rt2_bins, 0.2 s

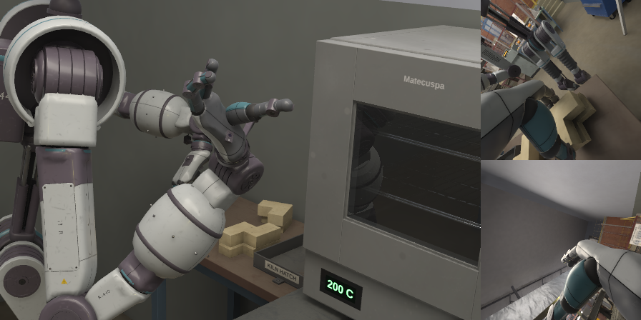R 253 -580 1411, 22 -80 56, -90 6 43, 119, tips 21 -14 152, 30 130 154, 6 130 155. L 431 216 872, 24 -20 -95, 86 49 12, 93, tips 21 -1 153, 30 -114 154, 6 -114 154. Base. Camera -157 -1570 1642, 36 88 -31, 93 -37 3

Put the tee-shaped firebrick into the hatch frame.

0 128 128 128 128 128 128 0 128 128 128 128 128 128 128 128 128 130 122 154 128 128 125 88 128 128 128 128 128 128 128 128 128 128 128 128
